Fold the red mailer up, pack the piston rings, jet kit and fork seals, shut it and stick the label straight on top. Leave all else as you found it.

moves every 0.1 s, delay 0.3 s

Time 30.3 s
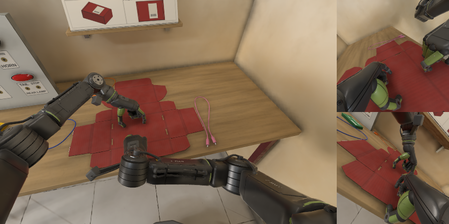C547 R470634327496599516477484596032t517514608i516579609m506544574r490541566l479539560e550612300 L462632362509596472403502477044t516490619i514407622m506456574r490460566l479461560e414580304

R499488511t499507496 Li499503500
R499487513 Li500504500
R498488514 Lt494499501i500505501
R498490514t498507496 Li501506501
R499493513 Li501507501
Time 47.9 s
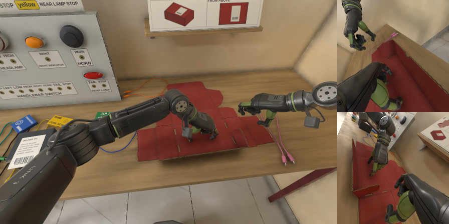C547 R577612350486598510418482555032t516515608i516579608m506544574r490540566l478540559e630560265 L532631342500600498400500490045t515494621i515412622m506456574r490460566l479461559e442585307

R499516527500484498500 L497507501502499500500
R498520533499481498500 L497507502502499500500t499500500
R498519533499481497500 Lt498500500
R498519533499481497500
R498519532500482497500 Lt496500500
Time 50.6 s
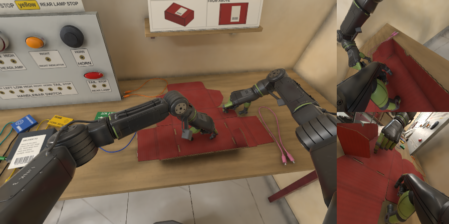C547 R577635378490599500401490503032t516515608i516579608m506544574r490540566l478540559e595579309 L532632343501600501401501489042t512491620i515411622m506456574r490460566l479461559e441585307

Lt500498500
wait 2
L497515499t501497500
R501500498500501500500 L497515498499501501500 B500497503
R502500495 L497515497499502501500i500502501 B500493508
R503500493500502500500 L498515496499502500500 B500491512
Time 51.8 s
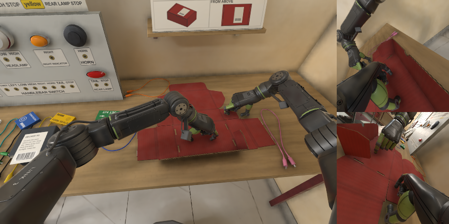C547 R578635375490600501401490506032t516515608i516579608m506544574r490540566l478540559e599581305 L532632342501600501400501492042t512491620i515412622m506456574r490460566l479461559e441585308

hold
hold
Li500501500
hold
hold
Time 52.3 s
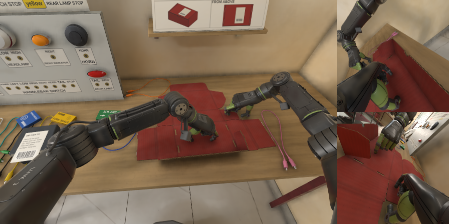C547 R578635374489599501401489507032t516515608i516579608m506544574r490540566l478540559e601581304 L533632341501600501400501493041t512490620i515413622m506456574r490460566l479461559e442586307

R498494505500498500500
R496491509500497500500 Li499501501
R494499509500497500500
R495508505 Lt501499500
R497508502
hold
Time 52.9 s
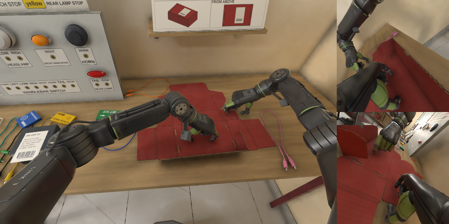C547 R577633377489599501401489504032t516515608i516579608m506544574r490540566l478540559e599580307 L532632341501600501400501493041t512490620i515412622m506456574r490460566l479461559e442585307

hold
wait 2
R500501501
R500502502
Lt501499500
Li499500500
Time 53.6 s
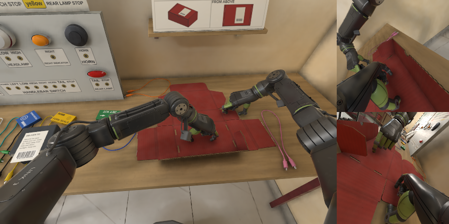C547 R576636377489599501401489503031t516515607i516579608m506544574r490540566l478540559e596580309 L533632341501600501400501493041t512491620i515413622m506456574r490460566l479461559e442586307

hold
Rt499500501
hold
Li499500501
hold
R499501500
R497501500
R496502500t499500500
R495502500 Lt501498500
R495501500
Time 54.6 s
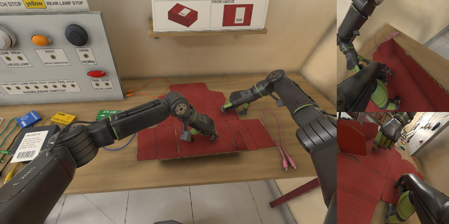C547 R576636378490599501401490503031t516515608i516579608m506544574r490540566l478540559e595580309 L533632341501600501400501493041t512491619i515412622m506456574r490460566l479461559e442586307

R494501500
R493502499
R500500501500500500500t500501500
hold
Li499499501
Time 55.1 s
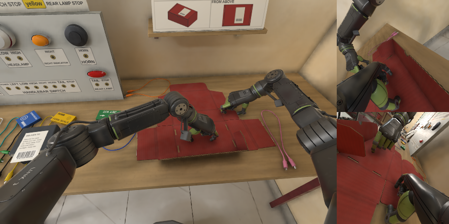C547 R574636378490599501401490504032t515514608i516579608m506544574r490540566l478540559e595580309 L532632341501600501400501493041t512491620i515413622m506456574r490460566l479461559e441586307

Li500499501
Rt501501500
hold
R498501500
Li499499501
R497501499
R497500500
R497498500t502501499
R497495500
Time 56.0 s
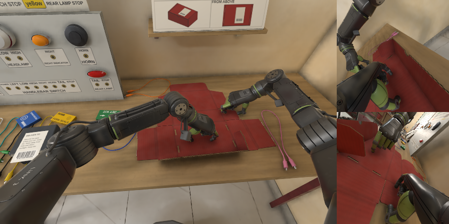C547 R575636378490599501401490504032t515515608i516579608m506544574r490540566l478540559e595580309 L532632341501600501400501493041t512490620i515412622m506456574r490460566l479461559e442586307

R496494499 Li499498500
R495493499t502502499
R494493500
R494493500t502503498
R494493499t502504498
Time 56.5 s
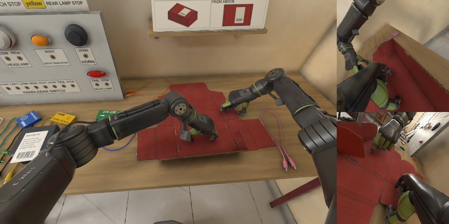C547 R574634378490599501401490503033t515513608i516579608m506544574r490540566l478540559e596580308 L532632341501600501400501493041t512491620i515413622m506456574r490460566l479461559e441586307

R493493499
R493493499t503505498
R493493500t503505498
R492493500 Li498497501
R492494499
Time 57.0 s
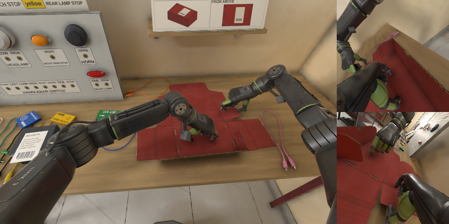C547 R573631377490600501401490503033t515513608i516579608m506544574r490540566l478540559e597579308 L532632341501600501400501493041t512491620i515413622m506456574r490460566l479461559e441586307

R492494499
R493495499 Lt501497500
R493496499t503504498
R494496499
R493496499t503502499
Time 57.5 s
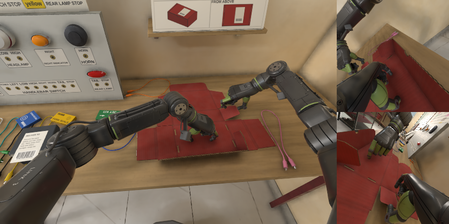C547 R572626378490600501401490504031t515515607i516579608m506544574r490540566l478540559e598578307 L532632341501600501400501493041t512491620i515413622m506456574r490460566l479461559e441586307

R494497499 Lt501498500
hold
Rt502499500 Lt501499500
Rt502499501
Rt501498501
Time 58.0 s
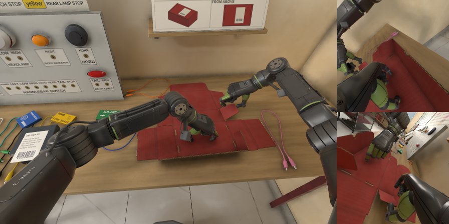C547 R570623377490599501401490503028t516518606i516579608m506544574r490540566l478540559e599578307 L532632341501600501400501493041t512490620i515412622m506456574r490460566l479461559e442586307

R498502500 Li499497500
R499502500t501499501
R501501500499500500500 Lt501499500
R505505500
R511516501499499501500
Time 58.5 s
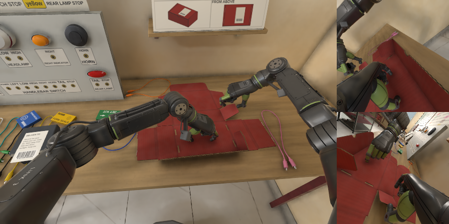C547 R570623377490599501401490503031t516515607i516579608m506544574r490540566l478540559e599578307 L532632341501600501400501494041t512490620i515412622m506456574r490460566l479461559e442586307

R515525502t499500500
R509526502500500500500 Lt501500501
R499520500
R487510499t499500500
R481499498500500500500 Li499498500
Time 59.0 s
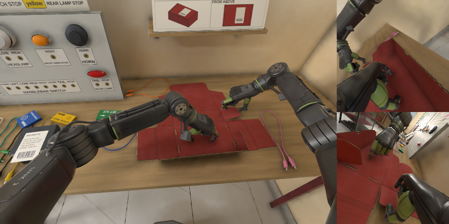C547 R574630377489599500401489503031t517515608i516579608m506544574r490540566l478540559e597579309 L532632341501600501400501493041t512490619i515412622m506456574r490460566l479461559e442586307

R483487498500500502500 Lt501501500
R486478499500500504500
R483477499500500506500 Li499498501
R480479498500500506500
R476484497500500505500t500500499
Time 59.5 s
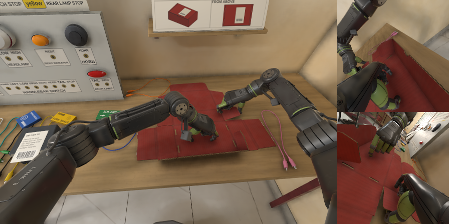C547 R569633377488599500401488503031t516515608i516579608m506544574r490540566l478540559e596582307 L532632341500600501400500493041t512490620i515412622m506456574r490460566l479461559e442585307

R474489497500500505500e501502498
R472495497500500505500
R473501497500500505500 Li499496501
R474508497500500506500
R478511498500500506500
